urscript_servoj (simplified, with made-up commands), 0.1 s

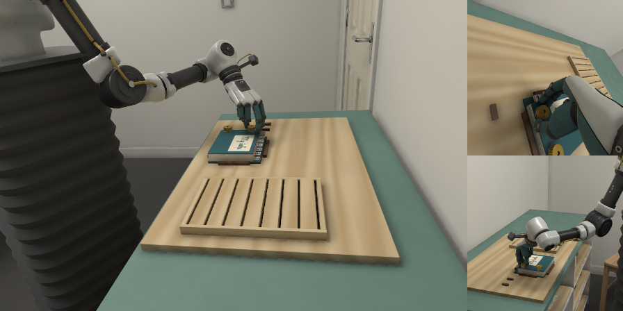R joints 10 15 83 -22 -101 99, 383 -443 61, 0 0 -100, -26 -96 0, 31, tips 14 24 124, 24 70 125, 6 70 126, -10 40 65, -21 39 59. Torso joints 449. Base. Camera -333 -1018 404, 67 61 -43, 64 -76 -9
servoj([0.1771, 0.2639, 1.4480, -0.3842, -1.7563, 1.7254])
rq_move(173)
set_thumb([0.014, 0.024, 0.124])
set_index([0.024, 0.070, 0.125])
set_middle([0.006, 0.070, 0.126])
set_ring([-0.010, 0.040, 0.065])
set_little([-0.021, 0.039, 0.059])
set_torso([0.449])
set_base([0.000, 0.000, 0.0000])

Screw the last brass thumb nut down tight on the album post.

servoj([0.1539, 0.2692, 1.4776, -0.3820, -1.7262, 1.6747])
rq_move(172)
set_middle([0.006, 0.071, 0.125])
set_base([0.000, 0.000, 0.0003])
